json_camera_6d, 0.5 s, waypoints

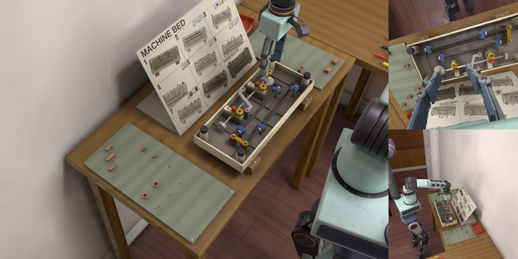R 215 -190 1268, 0 60 80, -61 63 -47, 60. Base. Camera 1093, -1 -61 -79
{"arm": {"position": [0.215, -0.190, 1.268], "rotation": [0.790, 0.490, -0.369, -0.613, 0.632, -0.473], "gripper": 0.060}, "base": [0.000, 0.000, 0.000]}

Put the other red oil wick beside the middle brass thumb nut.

{"arm": {"position": [0.217, -0.190, 1.266], "rotation": [0.790, 0.486, -0.374, -0.613, 0.630, -0.476], "gripper": 0.060}, "base": [0.000, 0.000, 0.000]}
